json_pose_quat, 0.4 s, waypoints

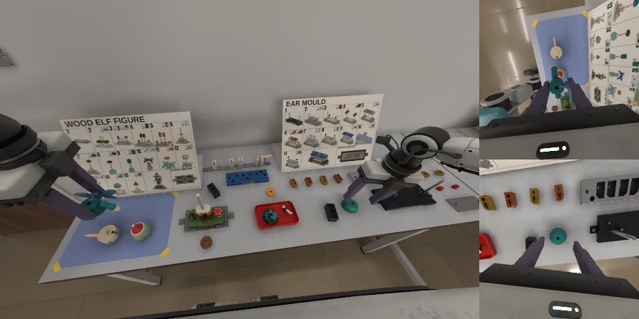R 380 -445 816, 0 0 -100, -23 -97 0, 75. L 354 323 966, 0 0 -100, 100 4 0, 48. Base. Head -5 48. Camera 149 -7 1317, 67 -6 -74, -9 -100 0
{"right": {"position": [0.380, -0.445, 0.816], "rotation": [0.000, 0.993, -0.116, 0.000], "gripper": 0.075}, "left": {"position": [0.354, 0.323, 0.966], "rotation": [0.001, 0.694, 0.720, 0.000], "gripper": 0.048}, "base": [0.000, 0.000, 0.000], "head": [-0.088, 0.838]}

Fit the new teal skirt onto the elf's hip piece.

{"right": {"position": [0.383, -0.442, 0.764], "rotation": [0.000, 0.997, -0.077, 0.000]}, "left": {"rotation": [0.000, 0.694, 0.720, -0.001], "gripper": 0.008}}
